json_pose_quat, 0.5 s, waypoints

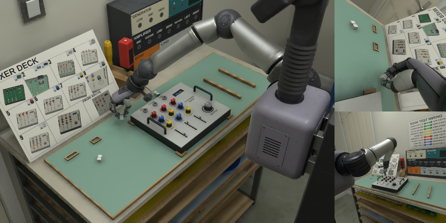R 601 -11 55, 0 0 -100, 81 59 0, 7, tips 13 30 104, 20 50 105, 6 50 105, -8 34 51. Base. Camera -123 820 970, 42 -65 -64, -84 -54 0
{"arm": {"position": [0.601, -0.011, 0.055], "rotation": [0.002, -0.452, -0.892, 0.001], "gripper": 0.007, "thumb": [0.013, 0.030, 0.104], "index": [0.020, 0.050, 0.105], "middle": [0.006, 0.050, 0.105], "ring": [-0.008, 0.034, 0.051]}, "base": [0.000, 0.000, 0.000]}

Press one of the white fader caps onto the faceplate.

{"arm": {"position": [0.467, -0.066, 0.102], "rotation": [0.000, -0.241, -0.970, 0.000], "gripper": 0.000, "thumb": [0.015, 0.047, 0.098], "index": [0.018, 0.041, 0.102], "middle": [0.005, 0.042, 0.102], "ring": [-0.008, 0.035, 0.048]}}
